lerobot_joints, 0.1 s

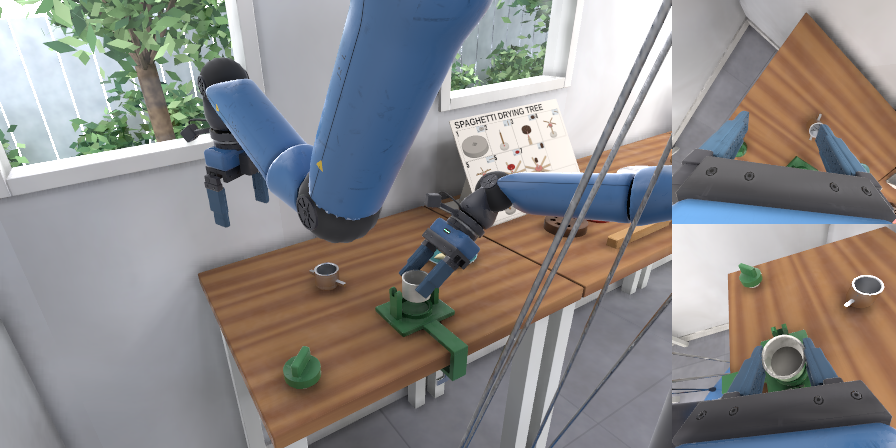R joints -5 -23 103 49 -65 99, 336 -38 76, 25 71 -66, 94 -33 0, 52. L joints -5 22 95 1 -111 -158, 573 171 231, 10 -2 -99, 28 -96 5, 94. Torso joints 768. Camera -106 493 532, 71 -56 -43, -65 -76 -7
{"right_j1.pos": -5.5, "right_j2.pos": -22.7, "right_j3.pos": 103.1, "right_j4.pos": 48.9, "right_j5.pos": -65.1, "right_j6.pos": 99.4, "right_grip.pos": 56, "left_j1.pos": -4.8, "left_j2.pos": 22.3, "left_j3.pos": 95.0, "left_j4.pos": 1.0, "left_j5.pos": -111.3, "left_j6.pos": -158.5, "left_grip.pos": 100, "t1.pos": 767.9}

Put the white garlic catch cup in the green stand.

{"right_j1.pos": -5.6, "right_j2.pos": -22.3, "right_j3.pos": 101.0, "right_j4.pos": 49.4, "right_j5.pos": -63.8, "right_j6.pos": 98.0, "right_grip.pos": 43, "left_j1.pos": -4.8, "left_j2.pos": 22.2, "left_j3.pos": 95.1, "left_j4.pos": 1.0, "left_j5.pos": -111.3, "left_j6.pos": -158.5, "left_grip.pos": 100, "t1.pos": 767.9}
